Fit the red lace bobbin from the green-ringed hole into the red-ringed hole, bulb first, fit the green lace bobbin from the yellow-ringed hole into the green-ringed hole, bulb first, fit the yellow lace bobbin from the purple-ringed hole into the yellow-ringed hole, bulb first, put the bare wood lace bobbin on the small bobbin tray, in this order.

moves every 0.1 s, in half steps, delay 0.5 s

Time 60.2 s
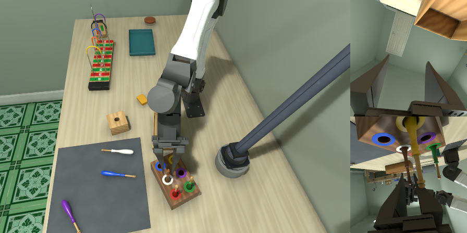C553 R502636305504559420600493500007 L480629233404525491513514402075

R498440493495500503500
R494414492493502502500
R491404496495502503500
R483420521505504497500
R473442551516508492500
R468478573526512486500
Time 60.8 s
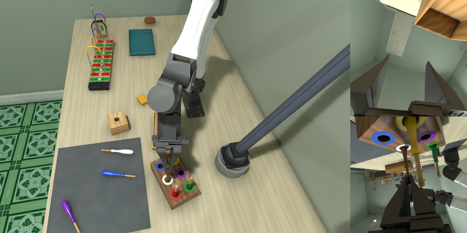C553 R502633305505560420600493501007 L480629233404525491513514402075

R475502580531512481500
R481510588534512479500
R486514591533512481500
R497520598533514481500
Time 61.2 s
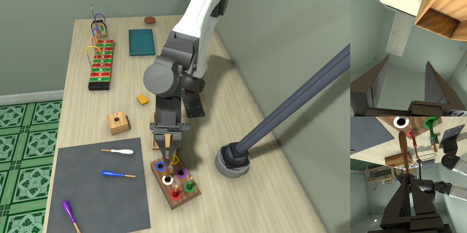C553 R500621307504562421600492498007 L480629233404525491513514402075

R508528605533514481500
R518530605533514483500
R527536603531512483500
R529544585529512482500
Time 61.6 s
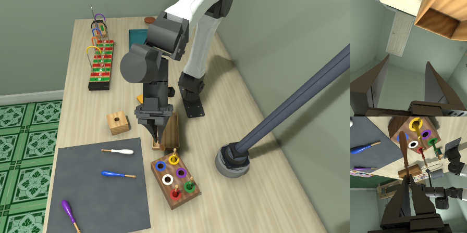C553 R495623326505579439597481485007 L480629233404525491513514402075

R523548567527510484500
R512544536519506490500
R503538513512504495500
R497526503
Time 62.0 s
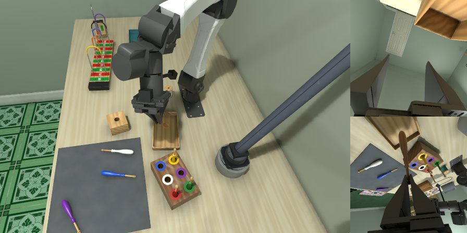C553 R496629345510589457593475471007 L480629233404525491513514402075

R497516503
hold
hold
R494524507506500501509
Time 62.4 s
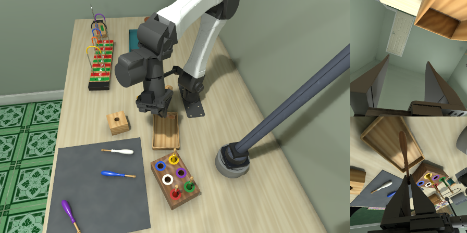C553 R499636352514593467589473464007 L480629233404525491513514402075

R491540512510498500500
R490546506510498500500
R491544494508498502500
R494548482
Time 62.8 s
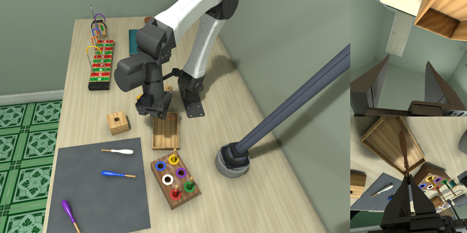C553 R499637352515593467589473464007 L480629233404525491513514402075

R499552477504498501509
R503556478
R502552482
R503546486
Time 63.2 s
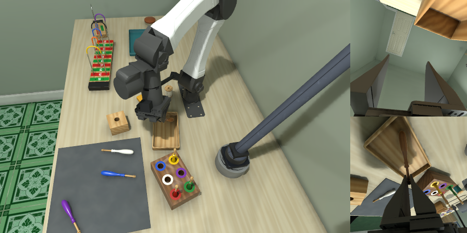C553 R497644352515595472590475463008 L480629233404525491513514402075

R503536488501500502500
R501524494
R499514498
hold
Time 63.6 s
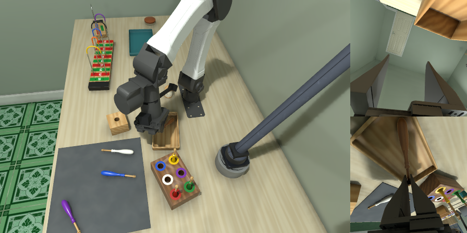C553 R497653347515595472590476464008 L480629233404525491513514402075

hold
R500508502502502500510
R500508502502502500508
R500502500501500502500
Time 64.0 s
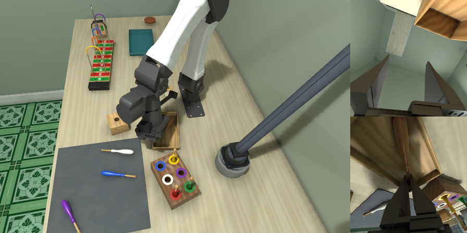C553 R497657346514595472590476464008 L480629233404525491513514402075

R497472497499500504500
R495440495492502508513
R495422497484506515500
R498422500478510522520
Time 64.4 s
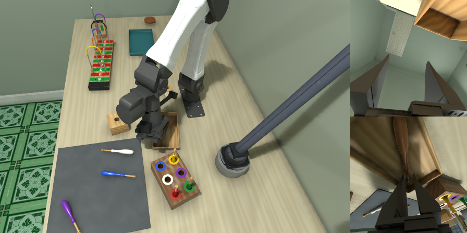C553 R497657346514595472590476464016 L480629233404525491513514402075

R499428498475512525500
R493432494473514528509
R493440494475512525500
R495452497481512520503
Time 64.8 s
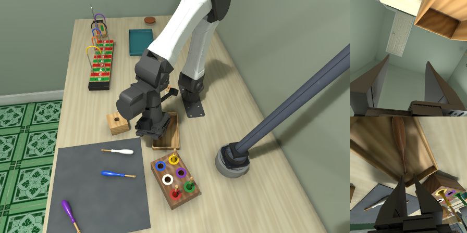C553 R497649346510594468591478464029 L480629233404525491513514402075

R498468501488510514500
R498478501491506510500
R498488500494504507500
R498494500
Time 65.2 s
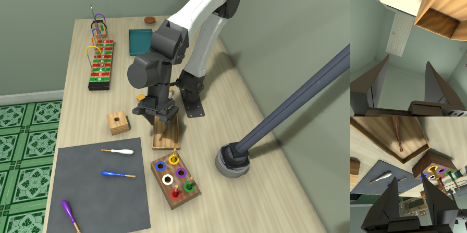C553 R496635344492587451591486460049 L480629233404525491513514402075

hold
hold
hold
hold
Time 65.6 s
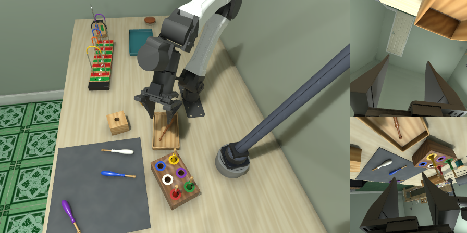C553 R496631344485583446590489458052 L480629233404525491513514402075

hold
hold
hold
hold
